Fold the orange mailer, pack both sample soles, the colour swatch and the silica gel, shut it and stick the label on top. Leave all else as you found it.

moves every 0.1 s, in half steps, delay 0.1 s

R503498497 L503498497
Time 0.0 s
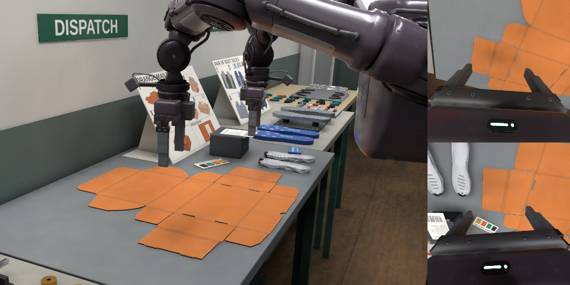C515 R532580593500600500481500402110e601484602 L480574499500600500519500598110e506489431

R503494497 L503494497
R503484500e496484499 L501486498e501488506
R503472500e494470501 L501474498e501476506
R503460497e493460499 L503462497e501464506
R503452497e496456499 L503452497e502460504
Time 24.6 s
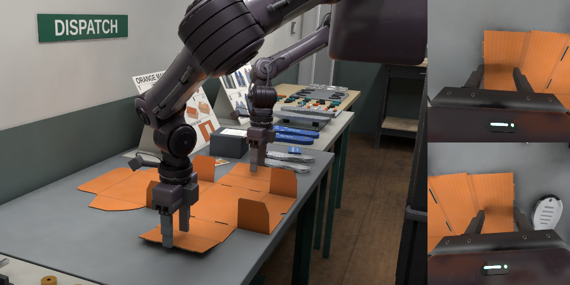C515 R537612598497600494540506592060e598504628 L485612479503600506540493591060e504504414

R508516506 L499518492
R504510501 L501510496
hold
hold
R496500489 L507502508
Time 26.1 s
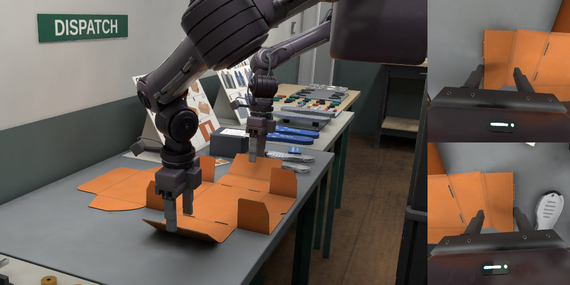C515 R534601591494599487539514591060e599502629 L488601486505599513540486591061e504501412

R493498484493500502460 L507496516505500497460
R499498494496500502460 L503498505504500498460
R502498494499500502460 L504498501504500498460
R504498495499500502473 L506498499503500500467
hold
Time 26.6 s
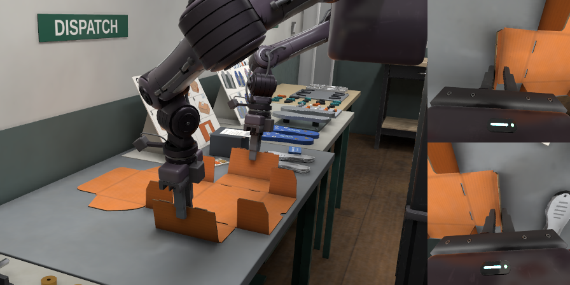C515 R533601589493599484539517590003e599502629 L489601488507598516539483590005e505501412

hold
R500496497501500498500 L503496503499500502500
R498474490507500498500 L505474509493500502500e485494516
R492450481512500494500 L508450519488500506500
R484436466516500493500 L516436534484500507500
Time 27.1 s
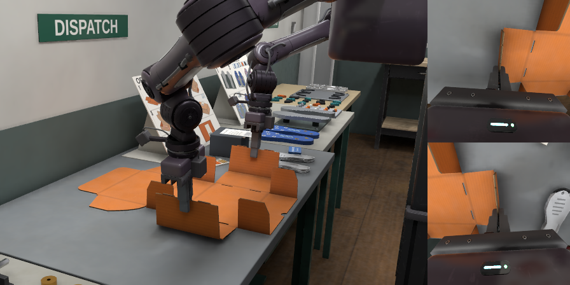C515 R532595587496599490540510591002e596502629 L490595489504599510539489591002e502500415

R479432450516500493500e411490489 L524434550484500507500e455498572
R470438435515500494500e385474484 L528440564485500506500e443482595
R467452427512500494500e376464472 L532450575488500506500e443472608
R467468424508500496500e385460464 L533466576493502502500e455466610
R470482432504500498500e408462461 L530482568497502500500e468464593
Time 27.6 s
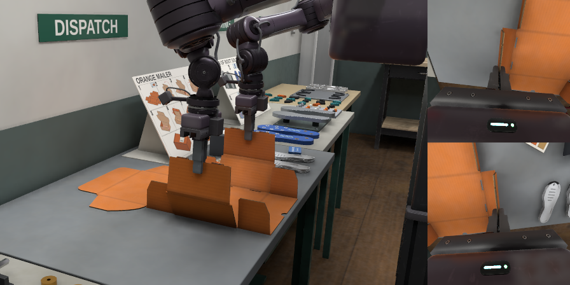C515 R526580571503600508540491591002e566494622 L497580505496600492540509591002e488495441

R482494459e448472476 L520494542500500500500e483472556
R495500491496500502540e492478501 L505502509504500498540e492480509
R511504524485500506540e548472539 L489506476515500494540e504478438
R522510552474500513540e604472566 L478512448524500489540e523482377
R528520561467500515540e639492564 L475522439533500485540
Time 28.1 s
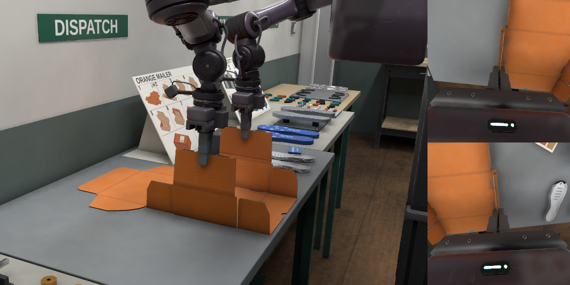C515 R526580572500600500540501592005e570487626 L496580505500600500540500592013e487488435

R529528560465500515540 L475524439535500485540
R529530557462500515540 L475528441538500485532
R517530555462500518527 L487532443538500485500
R470518556476502514500 L531520443526500490500
R421504557 L578504445
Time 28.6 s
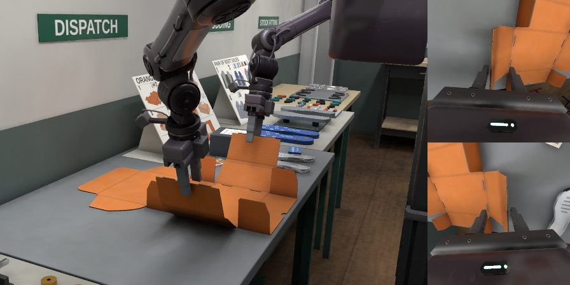C515 R528588588486594469538534586060e598486634 L495588488513594531538466586052e505486405

R395496554 L600498447
R395496546503500497478 L603498452499500502478
R405502516509498486500 L599502483496498517500
R419508483513496474500 L588506515492494535500
R441510468514496473500 L563506530491494536500
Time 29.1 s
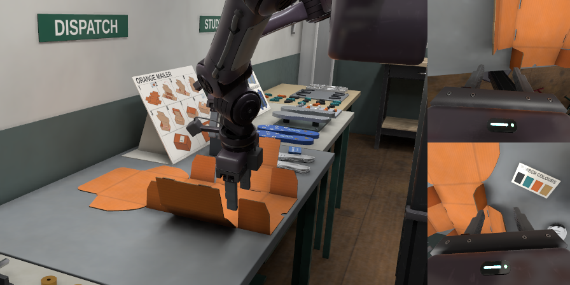C515 R501588595496596473539527588058e569490625 L521588482500596528540474588057e516484395

R462510464513498477500 L539506534493496531500e468546536
R474510466514498480500 L529506534494496529500e466550542
R475508467514498480500e415500423 L529504537494496529500e463556555
R478512467511498480500e420498414 L531510535493496528500e445556584
R484522469508498484500e428506408 L522520530494494526500e423550626
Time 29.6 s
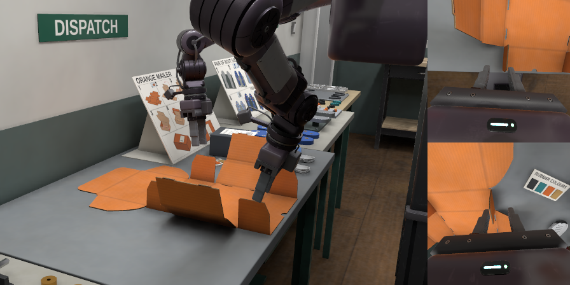C515 R492592585517597484541508591038e545490605 L530590492473594521541491591038e505499410

R487530471510498485500e437514397 L514524527495496525500e425542656
R493534477507498488500e453520403 L504530524496498520500
R505546484504498495500e478530435 L492544519
R515544491 L488544511500498503500
R514522496 L497522500
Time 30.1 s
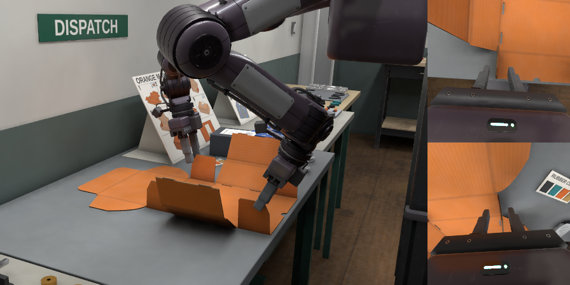C515 R490603580526596489540500592038e536496587 L529600498460590518540500592038e496509434

L503504500500500500500
hold
hold
hold
hold
